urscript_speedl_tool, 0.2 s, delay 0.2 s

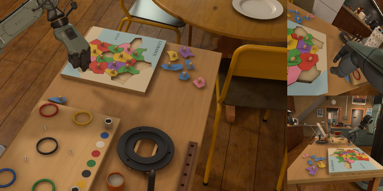R -196 937 1152, 0 100 0, 71 0 -70, 8, tips 19 37 148, 21 76 150, 8 52 90, -14 48 79. Base. Camera 1019, 3 68 73, 100 -4 0

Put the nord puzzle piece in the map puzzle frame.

speedl(in_tool([-0.203, 0.025, 0.021, -0.03, 0.01, -0.68]), a=5)
rq_move(236)
set_thumb([0.000, 0.000, 0.000])
set_index([0.000, 0.000, 0.000])
set_middle([0.000, 0.000, 0.000])
set_ring([0.000, 0.000, 0.000])
set_base([0.000, 0.000, 0.00])
